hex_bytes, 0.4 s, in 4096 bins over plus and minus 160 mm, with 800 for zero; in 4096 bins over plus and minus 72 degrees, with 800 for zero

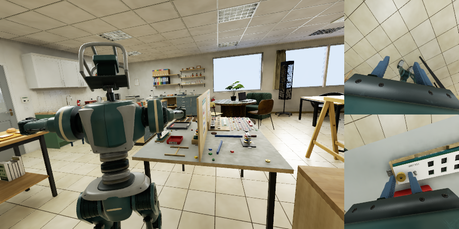R -142 436 1318, 0 100 0, 32 0 95, 34. L -774 400 1141, 0 100 1, 88 0 47, 64. Base. Camera 492, -1 19 98, 100 7 0

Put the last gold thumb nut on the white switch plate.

7E47FA6B7800800800AFD8008008008008008006A7800800800
